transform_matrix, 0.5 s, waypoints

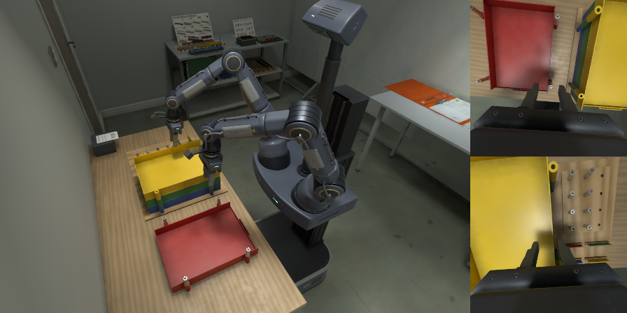R 485 -404 181, 14 0 -99, 0 -100 0, 40. L 446 -39 235, 13 0 -99, 0 -100 0, 40. Base. Camera 680 663 977, -34 -68 -65, -90 44 0
right matrix: 0.990 0.003 0.138 0.485 0.002 -1.000 0.005 -0.404 0.138 -0.005 -0.990 0.181; gripper: 0.040
left matrix: 0.991 -0.005 0.133 0.446 -0.005 -1.000 0.002 -0.039 0.133 -0.003 -0.991 0.235; gripper: 0.040
base: 0.000 0.000 0.000

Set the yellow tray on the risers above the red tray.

right matrix: 0.990 -0.007 0.138 0.488 -0.007 -1.000 0.004 -0.416 0.138 -0.005 -0.990 0.168
left matrix: 0.991 -0.006 0.137 0.489 -0.006 -1.000 -0.003 -0.162 0.137 0.002 -0.991 0.168
